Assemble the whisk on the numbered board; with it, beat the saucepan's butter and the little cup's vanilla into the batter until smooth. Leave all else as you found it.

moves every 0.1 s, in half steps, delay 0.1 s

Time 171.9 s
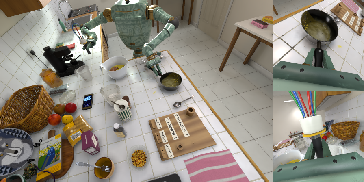C548 R371623492492500400400500508022e340622618 L521671435534572439423484438028e561605520

hold
hold
hold
hold
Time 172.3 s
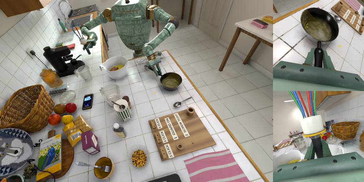C548 R371623492492500400400500508022e340622618 L521671435532573440423483438028e562605520

hold
hold
hold
hold
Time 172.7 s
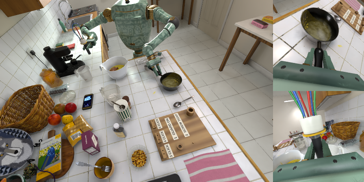C548 R371623492492500400400500508022e340622618 L521671435533573440423484438028e562605520

hold
hold
hold
hold
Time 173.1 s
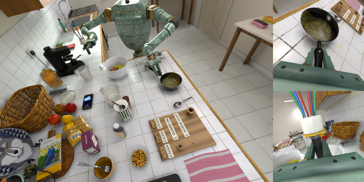C548 R371623492492500400400500508022e340622618 L521671435533573440423484438028e562605520

hold
hold
hold
hold
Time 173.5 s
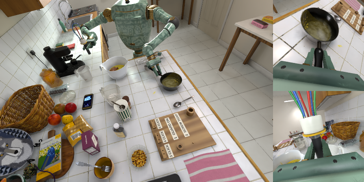C548 R371623492492500400400500508022e340622618 L521671435533573440423484438028e562605520

hold
hold
hold
hold
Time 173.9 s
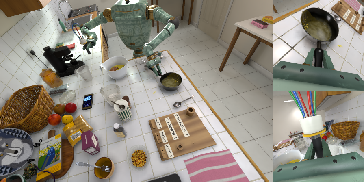C548 R371623492492500400400500508022e340622618 L521671435533573440423484438028e562605520

hold
hold
hold
hold
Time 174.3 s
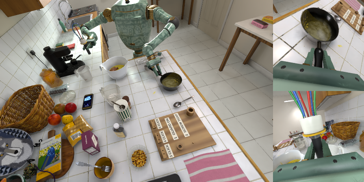C548 R371623492492500400400500508022e340622618 L521671435533573440423484438028e562605520

hold
hold
hold
hold
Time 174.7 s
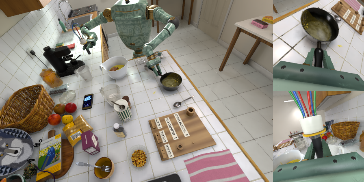C548 R371623492492500400400500508022e340622618 L521671435533573440423484438028e562605520

hold
hold
hold
hold
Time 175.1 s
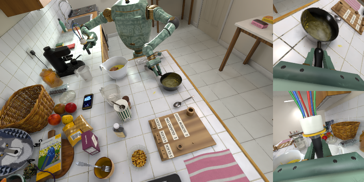C548 R371623492492500400400500508022e340622618 L521671435533573440423484438028e562605520

hold
hold
L439510556506522500500
hold
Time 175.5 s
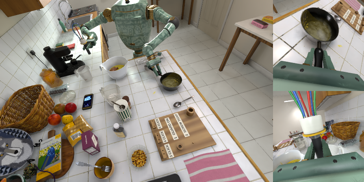C548 R371623492492500400400500508022e340622618 L521671435533573440423484438028e562605520

L438510554
hold
hold
hold
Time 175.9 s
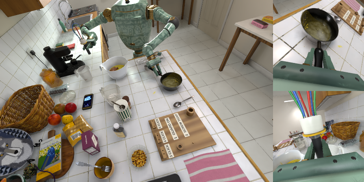C548 R371623492492500400400500508022e340622618 L521671435533572440423484438028e561605520

L439510556506522500500
hold
hold
hold
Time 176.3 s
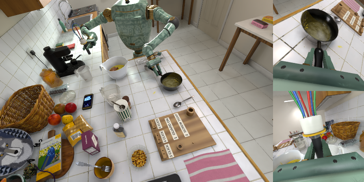C548 R371623492492500400400500508022e340622618 L521671435534572439423484438028e561605520

L436514555510524505524
hold
L435514558
hold
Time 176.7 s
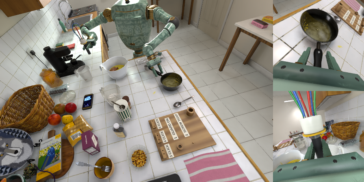C548 R371623492492500400400500508022e340622618 L521671434533573440423484438052e562605520

R544490517499490496500
R553486514499488485500 L431506565510522505500
R566480508500488468500 L428498575
R585474497504486444500 L427482584510522505500
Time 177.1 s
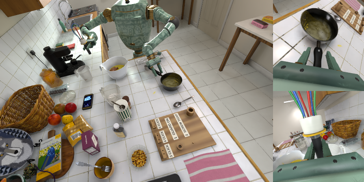C548 R374623490493502400401510507022e340623616 L520669436532574440423483438052e562604520

R603468487508482423500 L425466591509524503503
R616462482508480411500 L418452595511534501500
R621460483509482406500 L409446600511550496505
R623458484513484405500 L396442604515570493500
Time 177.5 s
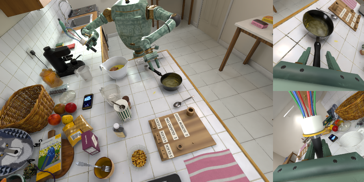C548 R387618482502510401424565505022e345626603 L513658445526575439417485446052e565599522

R624456486513484405500 L386440608516588492506
R625454488515486406500 L381438611518600492500
R625454490519488407500 L382434613516604490500
R626450492522490408500 L384432613510606492500
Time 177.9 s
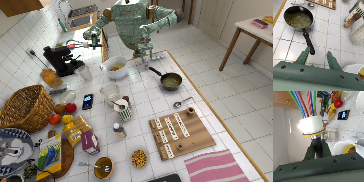C548 R403612473512518402483597516022e356630586 L495645458496580440400493498058e570594525

R626450494522490408500 L384432615505606496500
R625446496523492410500 L388432613496606499500e460504475
R624442499523494412500 L391432615489604504500e455506473
R625438500527498411500 L396432613487602506500
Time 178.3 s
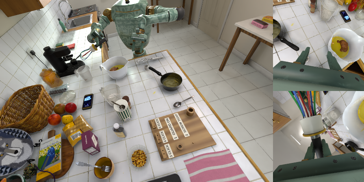C548 R419607463523526406548581534022e371631571 L476630472461579453419495559058e572591527

R625434502530500412500 L406438610487594506500
R625432507530498412500 L427456596489576504500
R621432510526498415500 L449472580492554503500
R606448519518498429500 L468486563496534501500
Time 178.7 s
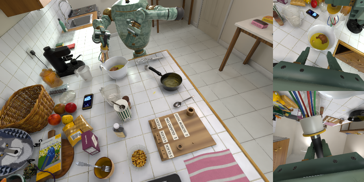C548 R434602454533533412587526542022e389628560 L463619482440574471454498589058e569591526

R590470531509496446500
R570498540498492469500
R558514546489488485500 L489506548497512497500
R550516549
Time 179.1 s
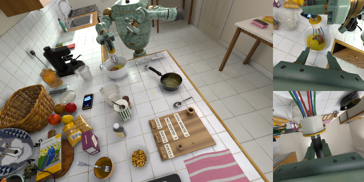C548 R440614451537534414592500539022e395635561 L462618483438573472457498590058e569592525

R549504551
R553488550
R554476549
R554462547
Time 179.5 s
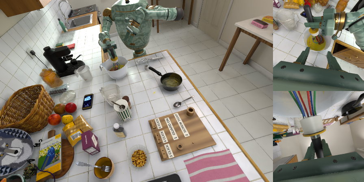C548 R439628451537534414592500539022e395643565 L462618483438573472458498591058e569592525

R554448547
R554434547
hold
hold
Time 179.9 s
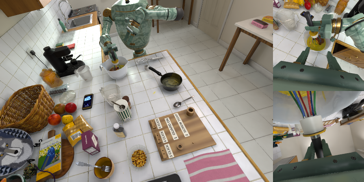C548 R439631451537534414592500539022e395645566 L462618483438573472458498591058e569592525

hold
hold
hold
R552422548 L493506549
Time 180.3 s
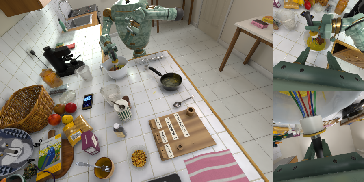C548 R439631451537534414592500539022e395645566 L462618483438573472457498591058e569592525

hold
hold
hold
hold
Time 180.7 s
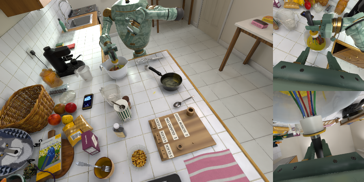C548 R439631451537534414592500539022e395645566 L463618483438573472457498590058e570592526

hold
hold
hold
R556428547
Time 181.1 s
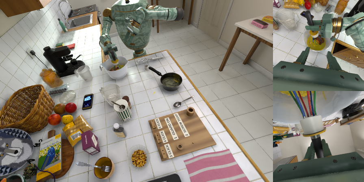C548 R439631451537534414592500539022e395645566 L462618483438573472458498591058e570592526

R556432547
R554434547
R554434547482486496500
R553434545
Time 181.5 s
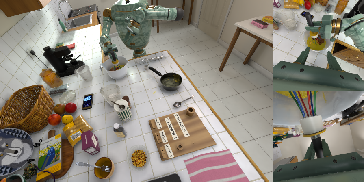C548 R439632451537534413592500539022e395646567 L462618483438573472458498591058e570592526

R555434545
R555434545
R556434547
R553434545
